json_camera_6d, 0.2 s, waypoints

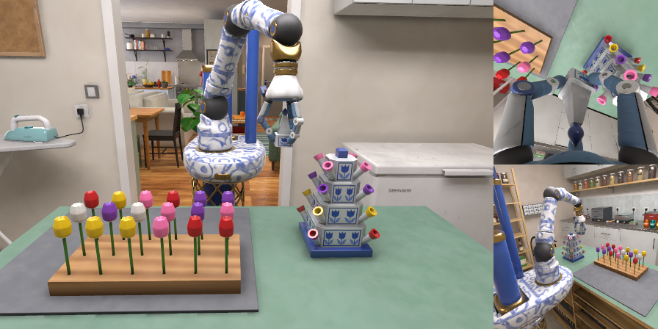R 91 -68 774, -1 98 20, 100 0 2, 42, tips 0 -26 144, 27 14 146, -26 14 146. Base. Camera 452, 1 -96 -28
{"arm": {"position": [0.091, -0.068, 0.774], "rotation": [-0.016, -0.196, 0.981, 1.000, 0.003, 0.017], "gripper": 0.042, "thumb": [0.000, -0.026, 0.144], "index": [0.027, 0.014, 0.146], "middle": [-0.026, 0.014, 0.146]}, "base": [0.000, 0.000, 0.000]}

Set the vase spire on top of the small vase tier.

{"arm": {"position": [0.147, -0.071, 0.775], "rotation": [-0.025, -0.195, 0.980, 1.000, 0.000, 0.025], "gripper": 0.027, "thumb": [0.000, -0.005, 0.135], "index": [-0.007, -0.001, 0.127], "middle": [0.007, 0.000, 0.128]}, "base": [0.000, 0.000, 0.000]}
